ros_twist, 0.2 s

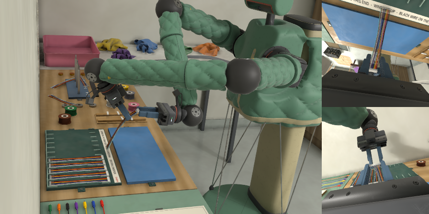R 729 326 957, 99 0 11, 0 -100 0, 32. L 782 327 945, -56 0 -83, 0 -100 0, 26. Base. Camera 1077 1688 1545, -28 -89 -37, -96 26 9

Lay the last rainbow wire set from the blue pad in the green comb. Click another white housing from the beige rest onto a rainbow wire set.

right_twist: {linear: {x: -0.015, y: 0.001, z: 0.009}, angular: {x: 0.00, y: 0.00, z: 0.00}}
right_gripper: {position: 0.022}
left_twist: {linear: {x: 0.000, y: 0.000, z: 0.000}, angular: {x: 0.00, y: 0.00, z: 0.00}}
left_gripper: {position: 0.000}
cmd_vel: {linear: {x: 0.000, y: 0.000}, angular: {z: 0.00}}
